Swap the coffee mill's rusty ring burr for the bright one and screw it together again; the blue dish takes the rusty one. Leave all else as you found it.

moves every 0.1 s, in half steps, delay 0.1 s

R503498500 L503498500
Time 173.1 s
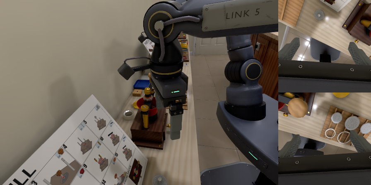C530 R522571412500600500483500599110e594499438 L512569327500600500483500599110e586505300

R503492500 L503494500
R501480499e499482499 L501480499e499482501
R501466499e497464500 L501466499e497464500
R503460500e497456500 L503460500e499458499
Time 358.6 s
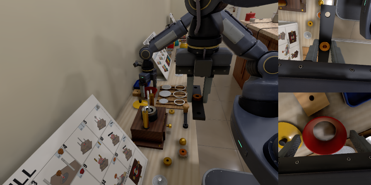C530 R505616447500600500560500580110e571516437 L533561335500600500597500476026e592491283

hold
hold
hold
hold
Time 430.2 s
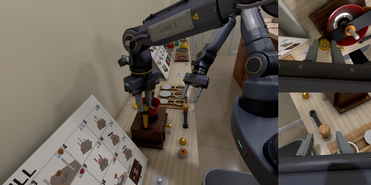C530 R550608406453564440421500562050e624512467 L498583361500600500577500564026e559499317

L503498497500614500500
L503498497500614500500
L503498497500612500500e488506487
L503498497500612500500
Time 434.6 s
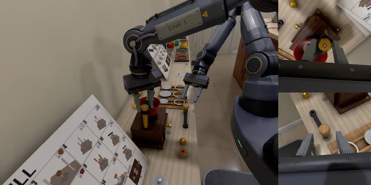C530 R550608406453564440421500562050e623512467 L498583361500600500408500461035e570500340

L501498496500500500482
hold
hold
L501500499
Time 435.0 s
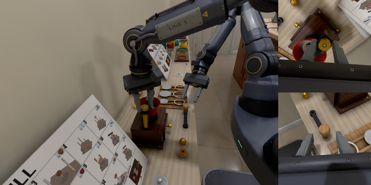C530 R550608406453564440421500562050e624512467 L498583361500600500409500459032e570500340

hold
hold
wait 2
L501500499501546501500
L501500499501592501500
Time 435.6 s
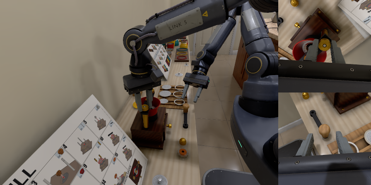C530 R550608406453564440421500562050e623512467 L498583361500600500409500459026e570500340

L501500499500614500500
L501500499500612500500
L503500500500614500500
L503500500501616499500
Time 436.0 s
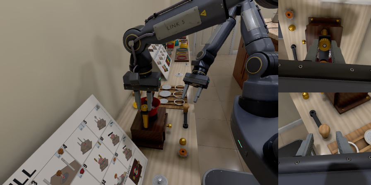C530 R550608406453564440421500562050e623512467 L498583361500600500408500539026e567498334

L504500498501614499500
L504500498501614499500
L504500498500614500500
L504500498500612500500e487502478
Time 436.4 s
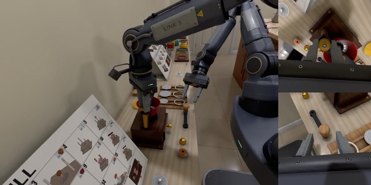C530 R549608406453564440421500562050e624512467 L498583361500600500466500594026e564498326

L504500498501612499500
L504500498500614497500
L504500498499614499500
L503500497500616500500
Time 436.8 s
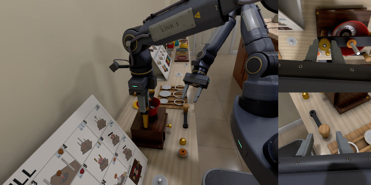C530 R550608406453564440421500562050e624512467 L498583361500600500544500590026e561498321

L503500497500612500500
L503500497500612500500
L503500497500614500500
L503500497500616500500
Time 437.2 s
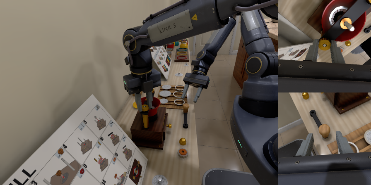C530 R550608406453564440421500562050e624512467 L498583361500600500592500540026e558499316

L503500497500612500500
L503500497500612500500
L503500497499614499500
L503500497499612499500
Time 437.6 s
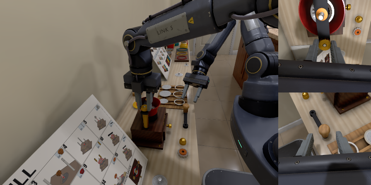C530 R549608406453564440421500562050e624512467 L498583361500600500586500450026e555501311

L503500497500612500500
L503500497500612500500e488508487
L503500497500612500500
L503500497500608500510
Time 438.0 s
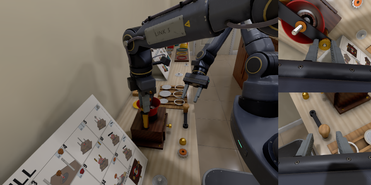C530 R549608406453564440421500562050e624512467 L498583361500600500533500406026e552503308

L503500497500568500509
L503500497499526499500
hold
L500498500500492500500
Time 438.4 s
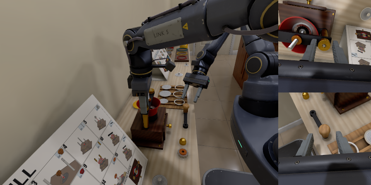C530 R550608406453564440421500562050e624512467 L498583361500600500483500402035e550504306

L501498499501454501500
L501498499501414501500
L503498500500392500500
L501498499500388500500
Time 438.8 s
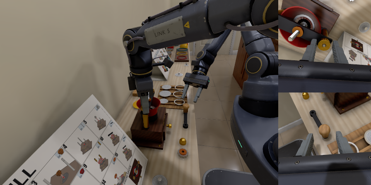C530 R550608406453564440421500562050e623512467 L498583361500600500522500403035e552503307

L501498499500384500500
L501498499500386500500
L501500499500386500500
L501500499500386500500
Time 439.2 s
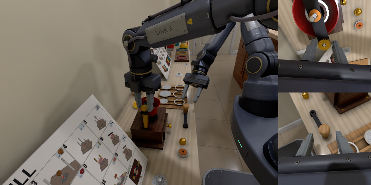C530 R550608406453564440421500562050e623512467 L498583361500600500587500451035e554501311

L501498499500388500500
L501498499500388500500
L501498499500386500500e516492527
L503500497500388500500
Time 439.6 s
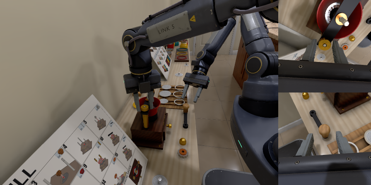C530 R550608406453564440421500562050e623512467 L498583361500600500596500529035e557500315

L503498500500386500500
L501500499500388500500
L501498499499386501500
L501500499499386501500
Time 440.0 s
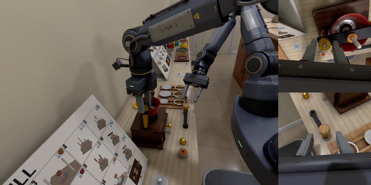C530 R550608406453564440421500562050e623512467 L498583361500600500554500584035e560498320

L501498499500384500500
L503498497500384500500
L503498497501388501500
L501500499501390501500
